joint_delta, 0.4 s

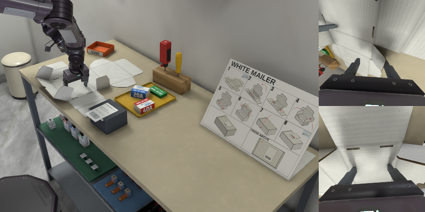R joints 72 18 -126 71 -30 6 58, 470 -48 17, 1 31 -95, -100 2 0, 92. L joints 56 37 -95 71 -23 -5 117, 581 133 54, 40 -40 -83, 2 90 -43, 70. Torso joints 936. Base. Camera -86 -1375 886, 52 63 -58, 78 -63 1

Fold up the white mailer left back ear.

R483490493478509502491501 L506468517521481466529499 T499 B500500500
